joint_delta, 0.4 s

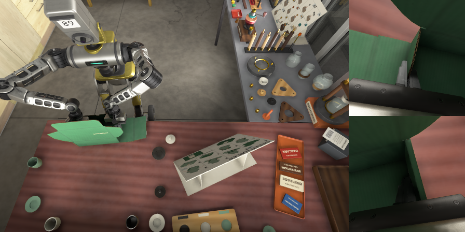R joints 105 37 -123 126 -123 71 -81, 423 -152 22, 46 -10 -88, -4 -99 10, 0. L joints 111 20 -127 121 62 -61 110, 422 72 21, 46 0 -89, 0 -100 0, 2. Torso joints 304. Base. Camera 865 390 1014, -46 2 -89, 8 100 -3

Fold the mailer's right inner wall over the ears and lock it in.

R478502482493463487518500 L496503495499494501504498 T497 B500500500
